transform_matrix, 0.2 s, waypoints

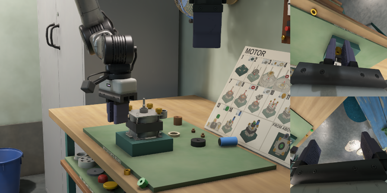R 420 -300 361, 0 0 -100, 0 -100 0, 94. L 215 102 121, 0 0 -100, -70 71 0, 16. Base. Camera 400 -1014 418, -10 97 -21, 99 10 0
right matrix: 1.000 0.000 0.001 0.420 0.000 -1.000 0.000 -0.300 0.001 0.000 -1.000 0.361; gripper: 0.094
left matrix: -0.711 -0.703 -0.003 0.215 -0.703 0.711 -0.004 0.102 0.006 -0.001 -1.000 0.121; gripper: 0.016
base: 0.000 0.000 0.000

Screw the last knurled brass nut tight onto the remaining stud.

right matrix: 1.000 -0.001 0.001 0.419 -0.001 -1.000 0.000 -0.299 0.001 0.000 -1.000 0.360
left matrix: 0.000 -1.000 0.001 0.224 -1.000 0.000 -0.006 0.113 0.006 -0.001 -1.000 0.136; gripper: 0.009
